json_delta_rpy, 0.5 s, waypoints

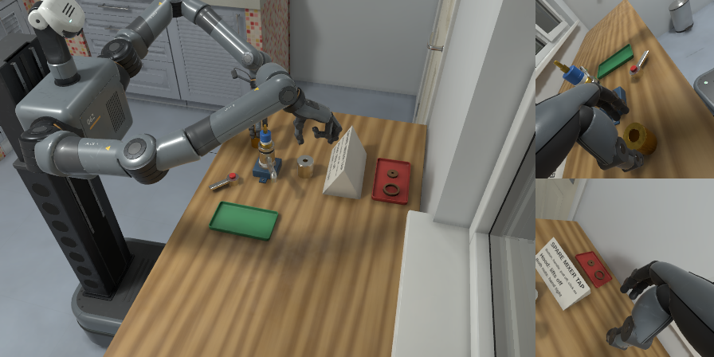R 724 16 292, 2 -3 -100, 94 34 1, 60, tips 17 8 123, 27 85 124, 6 85 125, -13 40 67. L 483 298 77, 1 -1 -100, -19 98 -1, 63, tips 17 -7 124, 27 -87 125, 6 -86 125, -13 -40 66. Base. Camera 840 -939 1077, -18 69 -70, 98 22 -4

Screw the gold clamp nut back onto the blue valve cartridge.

{"right": {"position": {"x": 0.0, "y": 0.0, "z": 0.3}, "rotation": {"roll": -0.4, "pitch": 0.0, "yaw": 0.0}, "thumb": {"thumb_x": -0.2, "thumb_y": -0.3, "thumb_z": -0.3}, "index": {"index_x": 0.1, "index_y": -0.2, "index_z": 0.0}, "middle": {"middle_x": 0.0, "middle_y": -0.2, "middle_z": 0.0}, "ring": {"ring_x": 0.0, "ring_y": 0.0, "ring_z": 0.1}}, "left": {"position": {"x": 1.0, "y": -0.6, "z": -35.2}, "rotation": {"roll": 0.0, "pitch": 0.2, "yaw": 0.3}, "grip": 0.49, "thumb": {"thumb_x": 0.1, "thumb_y": -7.7, "thumb_z": 0.0}, "index": {"index_x": -0.3, "index_y": 6.9, "index_z": 0.0}, "middle": {"middle_x": 0.0, "middle_y": 9.9, "middle_z": 0.0}, "ring": {"ring_x": -0.2, "ring_y": 0.2, "ring_z": -0.1}}, "base": {"forward": -0.1, "left": 0.0, "turn_left": 0.0}}
